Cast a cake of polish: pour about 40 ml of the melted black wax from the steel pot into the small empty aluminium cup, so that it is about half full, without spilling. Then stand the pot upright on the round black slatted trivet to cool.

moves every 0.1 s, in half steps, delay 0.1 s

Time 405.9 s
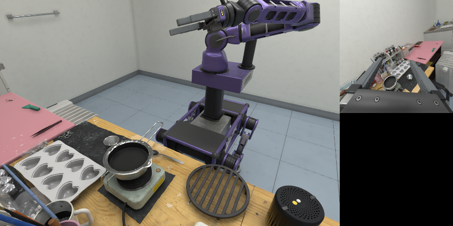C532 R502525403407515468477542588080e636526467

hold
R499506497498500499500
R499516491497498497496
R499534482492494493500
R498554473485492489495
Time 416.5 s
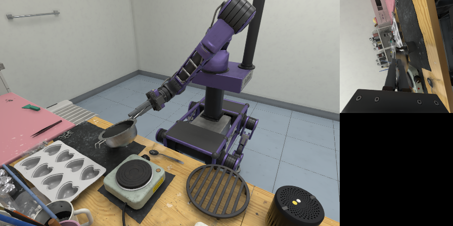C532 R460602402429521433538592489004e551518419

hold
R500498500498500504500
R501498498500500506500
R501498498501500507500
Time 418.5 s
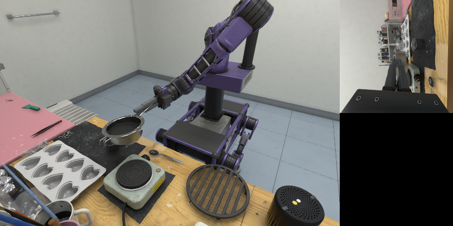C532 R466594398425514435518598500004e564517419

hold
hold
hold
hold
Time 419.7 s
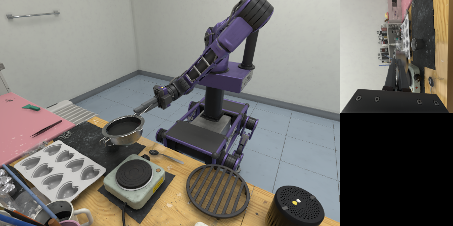C532 R466594398425514435518598500004e564517419

R514496493500500504500
R528496485501500509500
R539494479504500512500
R553492470505498515500
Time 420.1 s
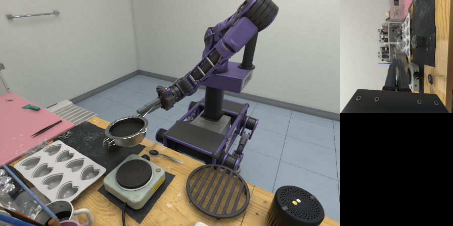C532 R470594396424512436514599502004e568517419

R564492466505498515500
R578494458504496512500
R589494452501494507500
R592496449498492504500
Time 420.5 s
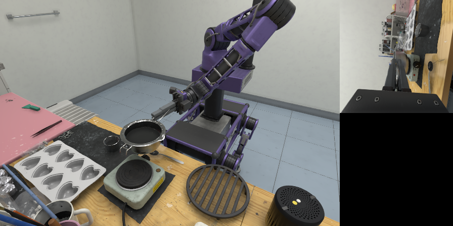C532 R485593387425509435505600507004e582517423

R592498449497492501500
R590498450497492501500
R592496449497490501500
R589498452497490501500
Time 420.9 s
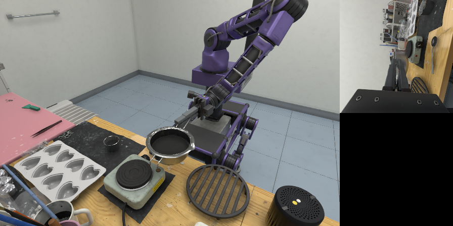C532 R505593376429509431504600508004e595513430

R584498454497492501500
R572500461497494501500
R560502469497494501500
R549514475
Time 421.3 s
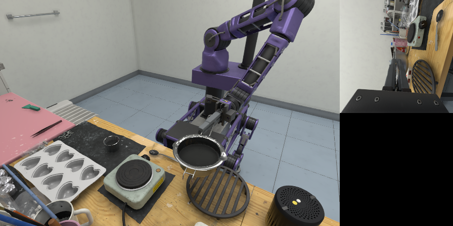C532 R522593366432508427503600508004e603512435

R542526476
R534538481497498501500
R528546485
R519544491
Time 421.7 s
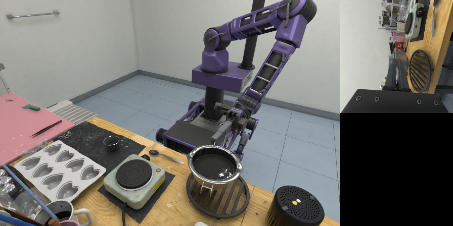C532 R531600362433508426503600508004e607517435

R513534495
R508526497
R503520497
R501514498
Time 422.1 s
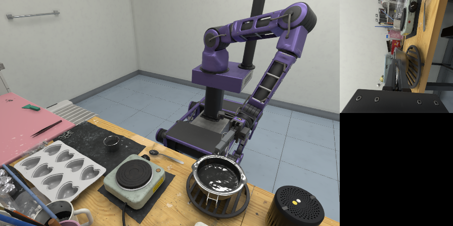C532 R533608360434508426503600508004e609525433

R500510500
hold
R500500500
hold
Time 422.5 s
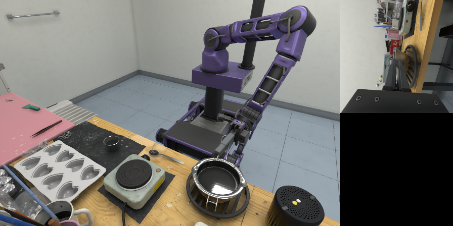C532 R533610360434508426503600508004e609527432

hold
R500498500500500500532
hold
hold
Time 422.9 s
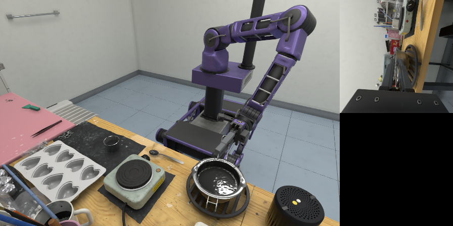C532 R533610360434509426503600509019e609527432

hold
hold
hold
R506502502500500500504
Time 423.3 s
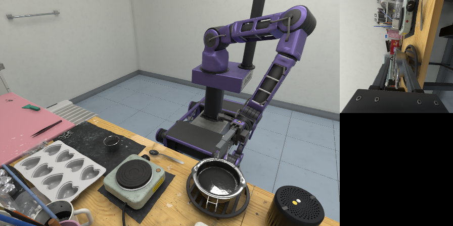C532 R533610360434508426503600508036e609527432

R512500503
R526500504
R544500509
R556494512500500500509
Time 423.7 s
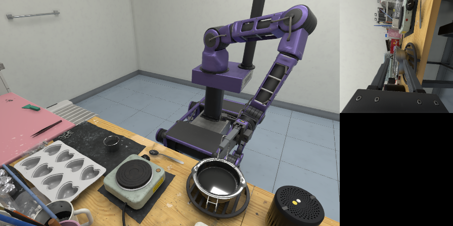C532 R538610361434508426503600508040e610527433

R557486513
R557474513500500500507
R552458515
R544450514500502500503
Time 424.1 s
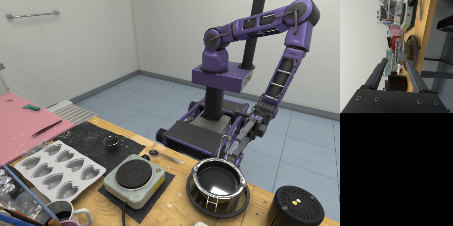C532 R550606364434508425503600508056e615522439

R539450511
R529460510
R519474508
R512486503
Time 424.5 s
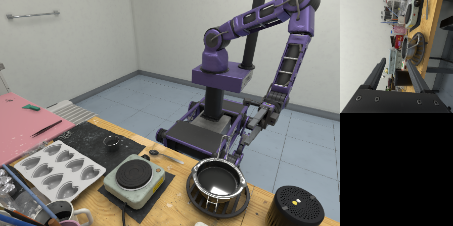C532 R558596366433509426503600509059e616511446

hold
hold
hold
hold
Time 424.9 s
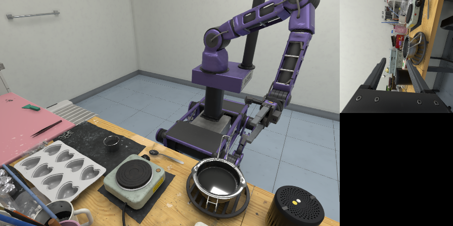C532 R559595366433508426503600509059e616510448

hold
hold
hold
hold
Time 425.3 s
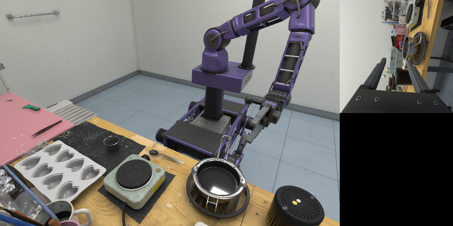C532 R559595366433508426503600508059e616510447

hold
hold
hold
hold
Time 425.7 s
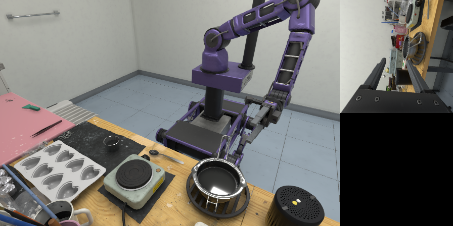C532 R559595366433508426503600508059e616510447

hold
hold
hold
hold
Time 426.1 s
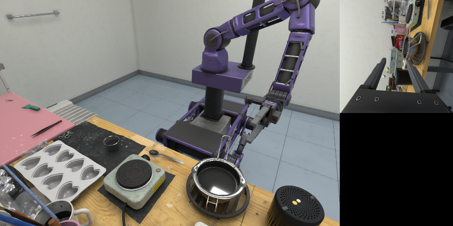C532 R559595366433508426503600508059e616510447

done
